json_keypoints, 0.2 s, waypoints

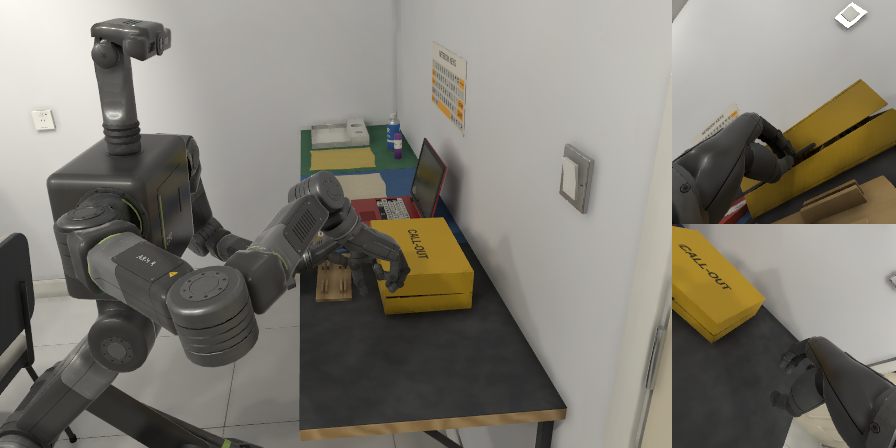R 483 -121 173, 0 0 -100, 97 26 0, 35, tips 15 22 124, 24 72 125, 6 72 125, -10 40 66, -21 39 60. L 469 202 64, 91 8 -42, -42 -4 -91, 0, tips 15 -40 123, 24 -50 125, 6 -50 124, -10 -42 58, -22 -41 52. Base. Camera 464 -1029 713, -5 91 -41, 100 3 -5
{"right": {"points": [483.5, -120.5, 293.0, 456.4, -127.7, 173.0, 509.8, -113.4, 172.9], "thumb": [14.6, 21.8, 124.2], "index": [23.8, 72.2, 125.2], "middle": [6.2, 71.9, 124.8], "ring": [-9.8, 40.3, 66.1], "little": [-21.0, 39.4, 59.5]}, "left": {"points": [360.5, 192.6, 114.1, 465.0, 201.7, 55.0, 473.3, 202.5, 73.1], "thumb": [15.3, -39.6, 122.9], "index": [23.6, -50.0, 125.1], "middle": [5.6, -50.0, 124.2], "ring": [-10.4, -42.3, 57.6], "little": [-21.5, -41.1, 52.2]}, "base": [0.0, 0.0, 0.000]}

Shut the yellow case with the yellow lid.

{"right": {"points": [483.8, -120.4, 292.7, 456.6, -127.6, 172.8, 510.0, -113.2, 172.6], "thumb": [14.8, 22.0, 124.2], "index": [23.8, 71.7, 125.2], "middle": [6.2, 72.0, 124.8], "little": [-20.7, 39.4, 59.7]}, "left": {"points": [361.5, 192.5, 112.4, 465.7, 201.5, 52.6, 474.1, 202.2, 70.7], "thumb": [16.0, -41.3, 122.7], "index": [22.3, -47.2, 123.9], "middle": [5.5, -48.2, 123.4], "ring": [-10.5, -41.7, 58.4], "little": [-21.0, -40.9, 53.2]}, "base": [0.2, 0.0, 0.000]}
